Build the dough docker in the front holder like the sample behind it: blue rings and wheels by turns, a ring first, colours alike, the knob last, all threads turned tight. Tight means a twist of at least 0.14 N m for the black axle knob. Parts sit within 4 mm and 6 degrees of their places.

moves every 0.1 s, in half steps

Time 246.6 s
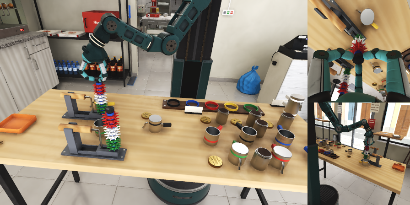C531 R442581429500600500598500521027t500477635i518510636m482511635e516545457

Rt500502502m499501502
R500502502500504500500t500504502
R500502500500512500500t500500501
R500502500500524498500t500501499i496497498m503498498
R502502498500558498500t500503497i492496495m507496495
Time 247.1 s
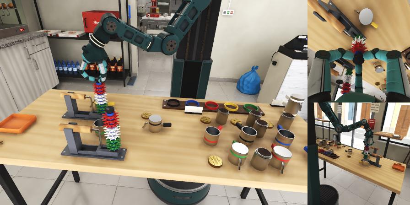C531 R441581429500600499599500513026t500478636i518510636m481511636e516545457

R502500498502592500500t500506496i491495494m509495494
R500498498502612500500t500505497i494497496m507496496
R498498500500616500500t500505497i494496496
R498498500500618500500t500506497i493496496m507496496
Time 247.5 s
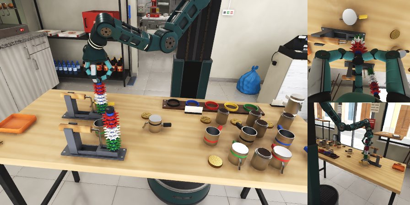C531 R442581429501600499583499445023t500479635i516509635m483510635e512540450

R498498500502618500500i492496496m508495496
R498498500502618500500
R498498500502610502500
R500498502502572500500
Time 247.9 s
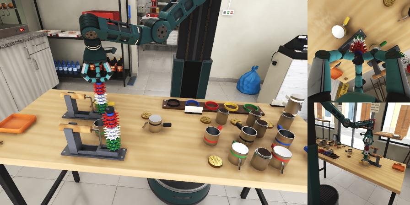C531 R441581429500600500517500401022t500479635i516509635m483510635e502528444

R500498502500530500500
R500498500i494496496m506497496
Rt500504497i495497497m504497497
Rt500503498i496498498m503498498
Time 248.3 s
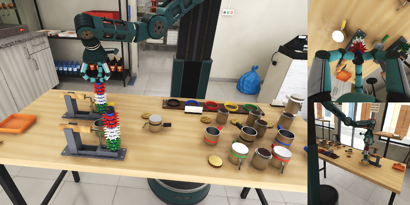C531 R441581429500600500504500400023t500479635i516509635m482510636e500526443

R500498498500498500500t500501499i499499499m501499499
R500496498500494500500t500499500i501500500m501500500
R500498500500488500500t500499500m499500500
R502498500500476500500t500499500i501500500
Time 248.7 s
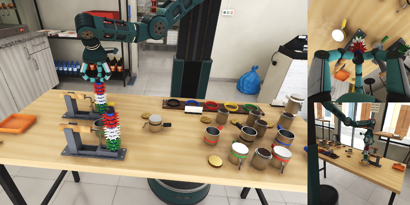C531 R441581429500600500510500400026t500478636i517510636m481511636e501526443

R502498498500442500500
R502500498500406500500i500500499
R502502500500386500500
R502500502500382500500
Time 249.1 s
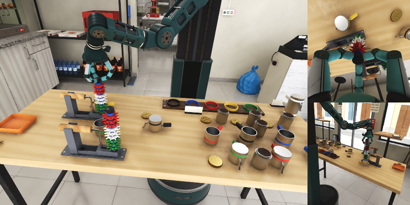C531 R442581428501600499568499427027t500477636i517510635m481511636e508536447

R500500504500384500500
R500500502500382500500
R500500502500384502500
R500500502500390502500
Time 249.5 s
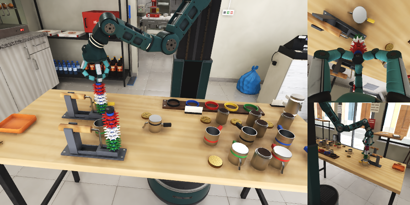C531 R441581428500600500600500500027t500477636i517510635m481511636e515544454

R500500502500430502500
R500500500500472500500
hold
hold
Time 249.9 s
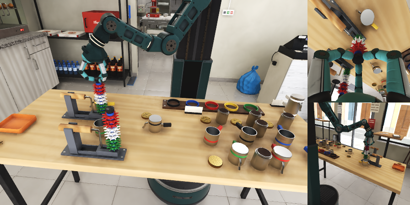C531 R441581429500600500598500522027t500477636i518510635m481511636e516545457

R500500500500500500500t500500499
hold
R502500502t500500501i497498501m504498501
R502502502498504500500
R502502502498508500500m500500501
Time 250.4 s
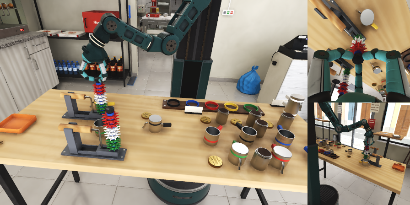C531 R442581429500600500598500521025t500477636i516509636m482510637e516545457

R500502500500516500500t500503499i498499498m503498497
R500502500502540500500t500506497i494497495m507496494
R500502498500578498500t500509495i492495493m510494492
R500502498500604500500m510494494
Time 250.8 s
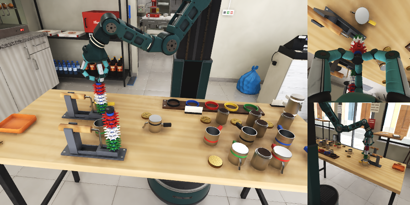C531 R442581429501600499600499492023t500478635i515509635m483510635e515544455

R500500498502616500500i493496495m509494494
R500500500502618500500t500506497i493496496
R498500500500618500500
R498498500500616500500
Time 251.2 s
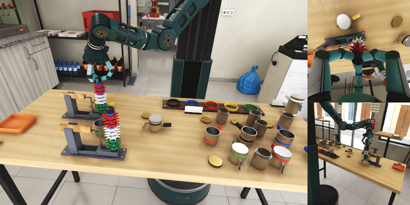C531 R442581429500600499562499422022t500479635i515509634m483510635e509537447

R498498500500618500500
R498498500502592500500
R500498502502548500500
R500498500500514500500
